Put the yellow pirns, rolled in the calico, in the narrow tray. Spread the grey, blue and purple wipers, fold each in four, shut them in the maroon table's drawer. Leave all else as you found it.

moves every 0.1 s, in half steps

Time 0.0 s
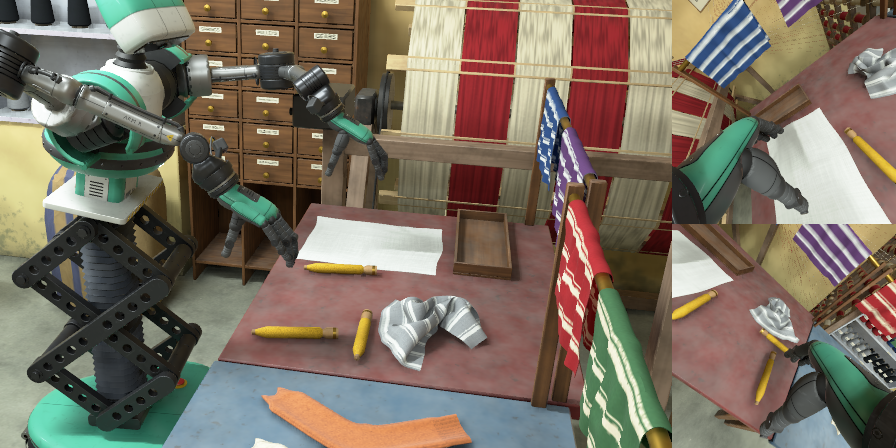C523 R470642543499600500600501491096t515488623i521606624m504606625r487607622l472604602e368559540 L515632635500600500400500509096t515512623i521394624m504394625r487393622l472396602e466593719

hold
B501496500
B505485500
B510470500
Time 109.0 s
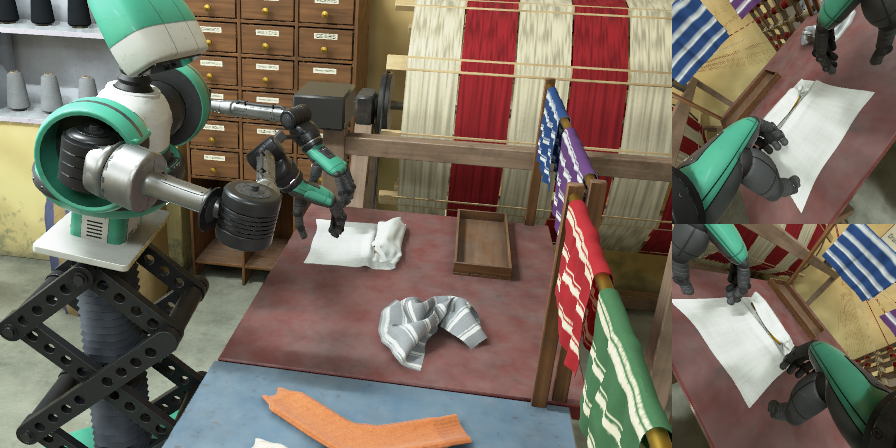C523 R495662617507600502596493529050t514514624i521579625m504579625r487580622l472582609e468614521 L502662666503600498414504551049t515485624i521421625m504421626r487420622l472418609e409617724

R495526532499498503500 L491520546498508496500
R498530526499498503500 L495526532499504498500
R499534519 L496530518
R499534512 L498530510e494496501
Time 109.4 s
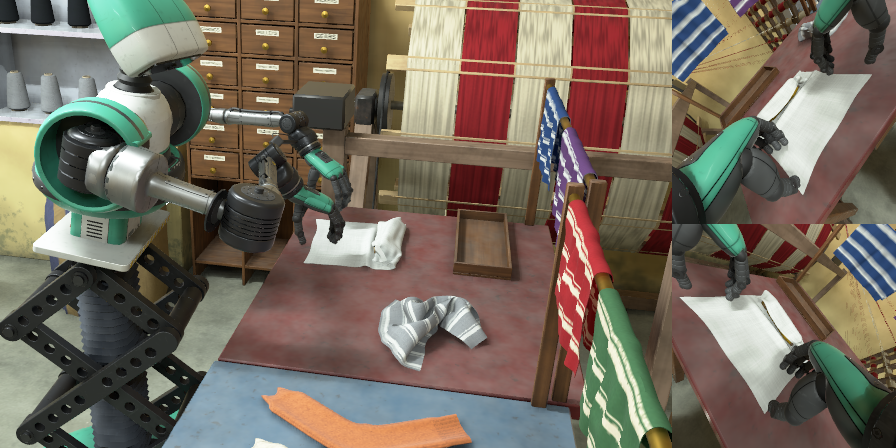C523 R494668622505600501595495530050t514514624i521579625m504579625r487580622l472582609e469617527 L501667672504600497416505554049t515485624i521421625m504421626r487420622l472418609e402623722

R499532507 L498530505e496496502
R500528504 L499524503
R499524503 L498520501
R501516502 L498512501
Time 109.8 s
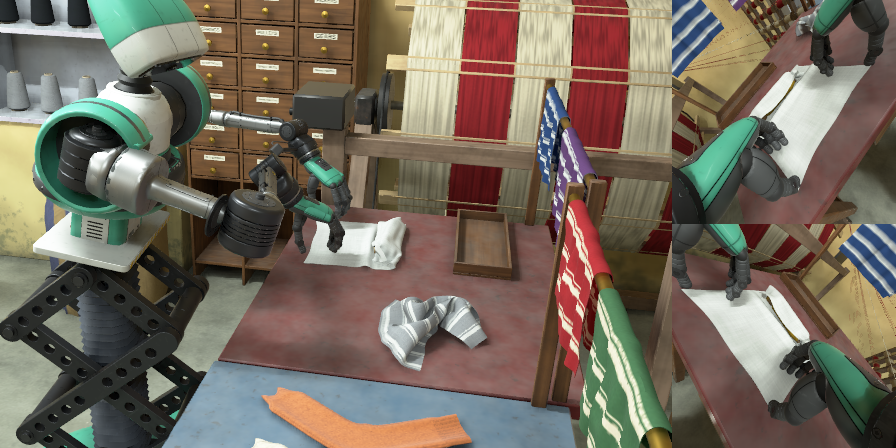C523 R494674623505600501595495530050t514514624i521579625m504579625r487580622l472582609e469621528 L500672673504600497416505554049t515485624i521421625m504421626r487420622l472418609e402623722

R500510500 L498508501500502500500
hold
hold
R500500500 L500500500
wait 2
R500500500
R500502500 L500500500
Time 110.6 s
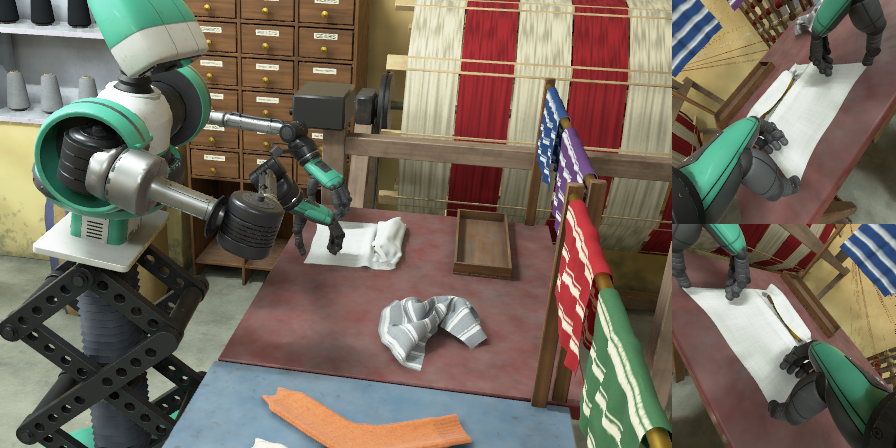C523 R495675623505600501595495530050t514514624i521579625m504579625r487580622l472582609e468621529 L500673673504600497416505554049t515485624i521421625m504421626r487420622l472418609e402623722

R500504500 L500504500
R499504498 L500506500
R499506498e500496500 L500508500
R500508500 L500508500
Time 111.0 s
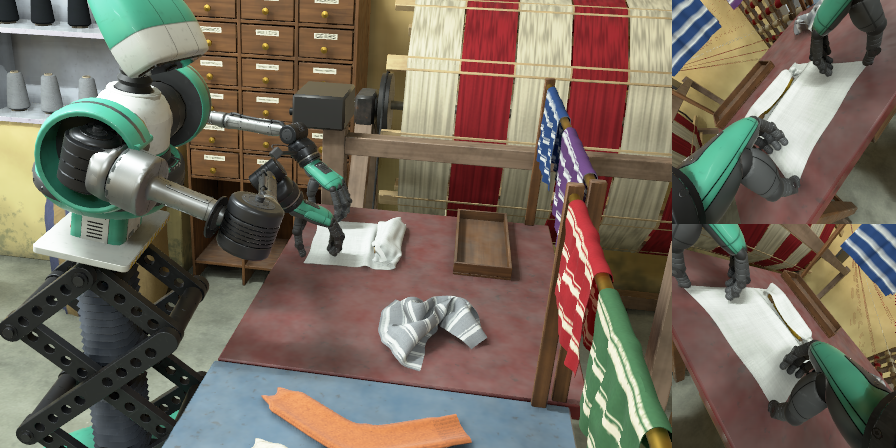C523 R494676623505600501595495530050t514514624i521579625m504579625r487580622l472582609e468621528 L500674673504600497416505554049t515485624i521421625m504421626r487420622l472418609e402623722

R500510500 L499508498
R500510500 L500510500
R500508500 L500508500
R500508500 L500506500
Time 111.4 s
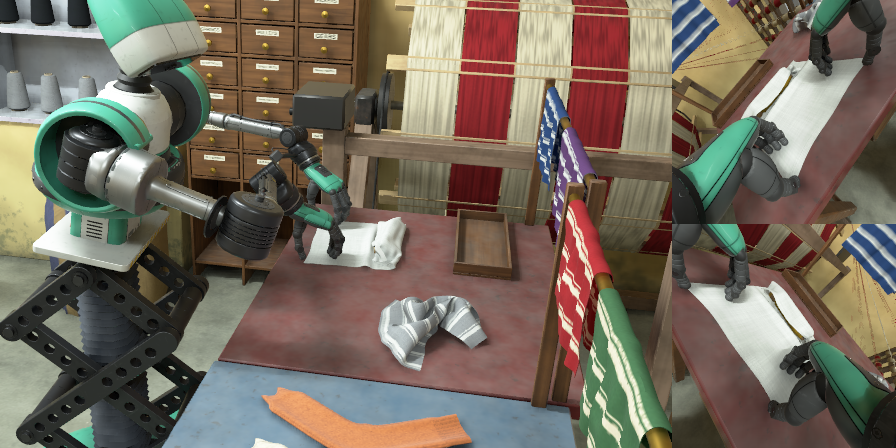C523 R495677623505600501595495530050t514514624i521579625m504579625r487580622l472582609e468622529 L500676673504600497416505554049t515485624i521421625m504421626r487420622l472418609e402622722

Rt501500501 L500504500
Rt501500501 L500506500
R502510499500500500500
R502510499 Lt500501501
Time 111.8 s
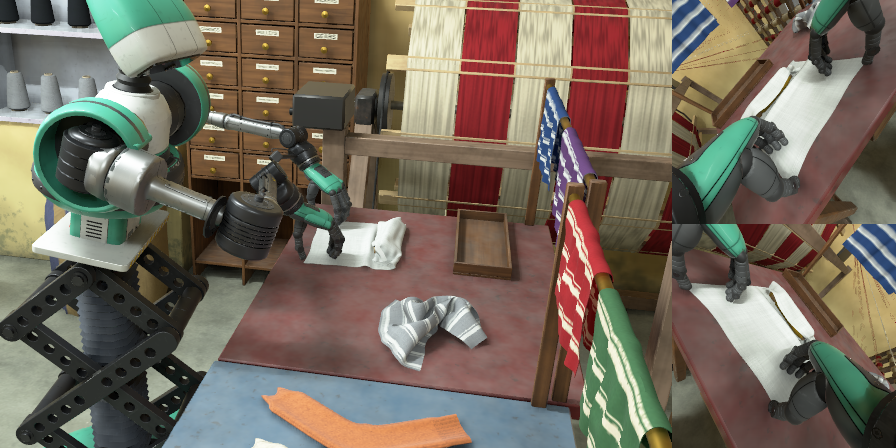C523 R494677623505600502595495530050t514514624i521579625m504579625r487580622l472582609e468622529 L500676673504600497416505554050t515485624i521421625m504421626r487420622l472418609e402622722

Rt502500500
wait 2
Rt501502500i500499500m500499500r500498500l500498500 L503506501t500498500i500501500m500501500r500502500l500503500
R504510500t501507500i500497500m500498500r500496500l500495500 Lt501493499i500503500m500502499r500505500l500505500
R505510502t502514498i500493499m500496499l500496500 L504506498t501486498i500507500m500504499
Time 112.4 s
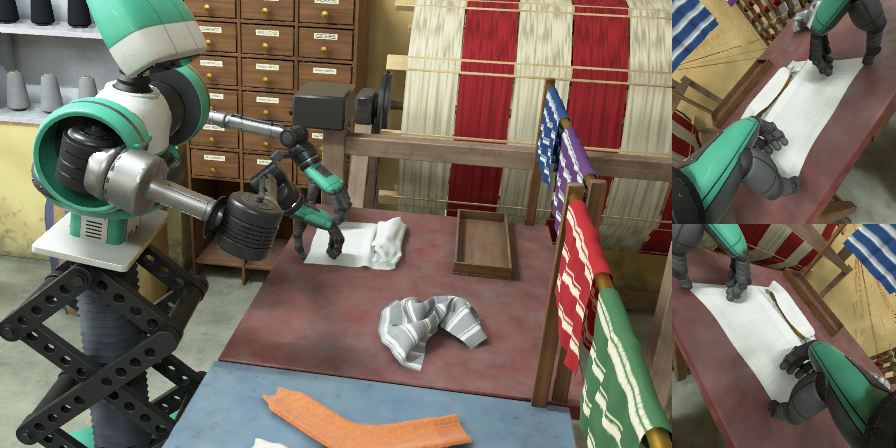C523 R494677623504600502595496530049t514515624i521578625m504579625r487578622l472580609e468622529 L501676673504600498416505554049t515486625i521422625m504422625r487422622l472421609e403622722

R507508501t502516498i500493499m500496499r500495500l500496500 L505506497t501484497i500507499m500504499r500505500l500504500
R510508502t503521497i500492499m500495499l500497500 L507506496t501481496i500509498m500506499r500504500l500504500
R510508502i500494500m500495500r500495500l500495500 L508504498t501487498i500507499m500506500r500505500l500505500
R507506501t501512497i500493499m500494499r500495500l500495500 Lt501489498i500507499m500506499r500505500l500505500
